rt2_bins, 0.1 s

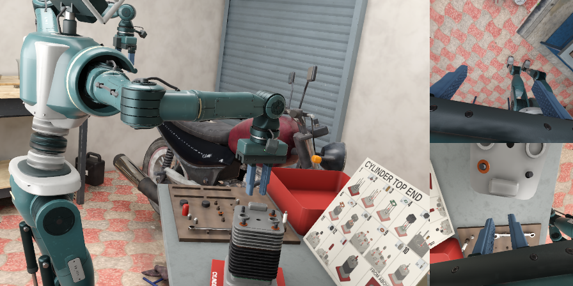R 308 -572 211, 0 -1 -100, -97 26 0, 24. L 356 348 372, 0 0 -100, 0 -100 0, 110. Base. Camera -396 -1345 592, 57 78 -26, 82 -56 12

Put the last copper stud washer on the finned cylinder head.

0 135 145 119 127 128 139 200 128 128 128 128 128 128 0 128 128 128
